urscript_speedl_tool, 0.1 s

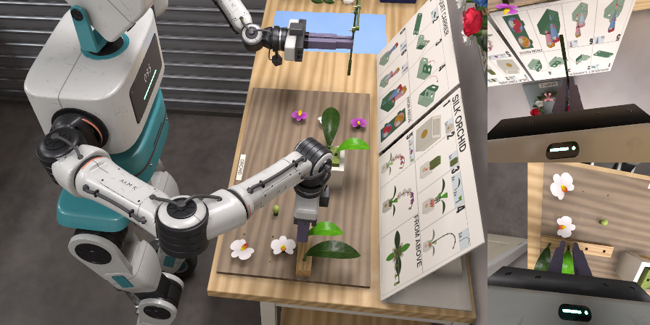R 74 1076 723, -5 100 1, 14 0 99, 20. L 228 934 1227, 99 0 -15, 15 1 99, 4. Base. Camera 1149, -4 75 66, 100 6 0

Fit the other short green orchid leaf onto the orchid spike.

speedl(in_tool([-0.006, -0.006, 0.009, 0.00, 0.00, 0.00]), a=5) # right
rq_move(215) # right
speedl(in_tool([0.000, 0.000, 0.000, 0.00, 0.00, 0.00]), a=5) # left
rq_move(255) # left
set_base([0.000, 0.000, 0.00])
